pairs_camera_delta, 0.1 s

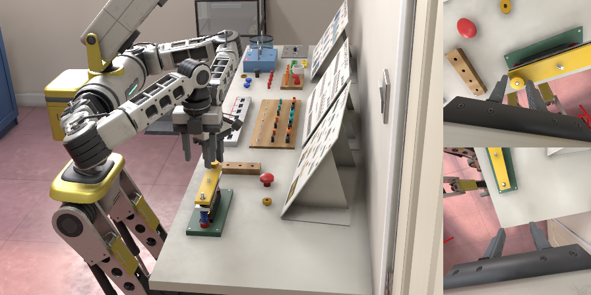R -51 20 1529, 5 89 45, 99 2 -16, 51. L -22 39 1849, 5 89 45, -68 36 -64, 39. Base. Camera 986, -5 -89 -45

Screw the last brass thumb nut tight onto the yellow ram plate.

R: position x=+16 y=+6 z=+26 rotation rx=-0.1 ry=-1.8 rz=-0.9 grip=-7 | L: position x=+0 y=-17 z=-7 rotation rx=-0.1 ry=-0.9 rz=-0.4 | base forward=+0 left=+0 turn_left=+0.0
